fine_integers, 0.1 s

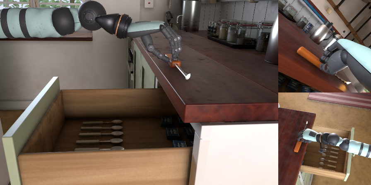R 567 -51 249, 57 -14 -81, 81 -3 58, 13, tips 15 35 124, 22 62 126, 5 63 125, -12 55 121, -30 57 109. Camera 411 -706 377, 10 94 -34, 99 -10 2
56681,-5084,24938,18939,17531,4642,1268,1496,3490,12375,2177,6191,12562,500,6326,12507,-1152,5549,12135,-3015,5703,10945

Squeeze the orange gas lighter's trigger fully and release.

56669,-5080,25931,18979,17585,4585,1460,1505,3380,12378,2173,6251,12542,500,6445,12496,-1152,5561,12090,-3015,5803,10945
